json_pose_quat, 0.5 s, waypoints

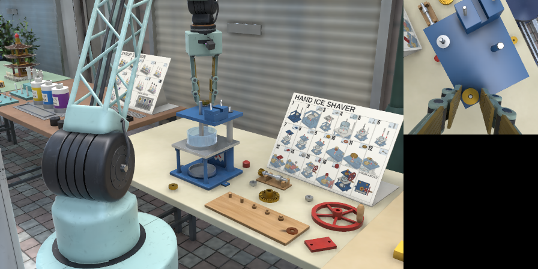R 365 -698 269, 0 0 -100, 58 81 0, 39. Base. Camera -679 415 686, 65 -68 -35, -73 -68 -3
{"arm": {"position": [0.365, -0.698, 0.269], "rotation": [0.001, 0.306, 0.952, 0.001], "gripper": 0.039}, "base": [0.000, 0.000, 0.000]}

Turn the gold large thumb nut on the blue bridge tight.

{"arm": {"position": [0.365, -0.699, 0.269], "rotation": [0.000, -0.102, 0.995, 0.002]}}
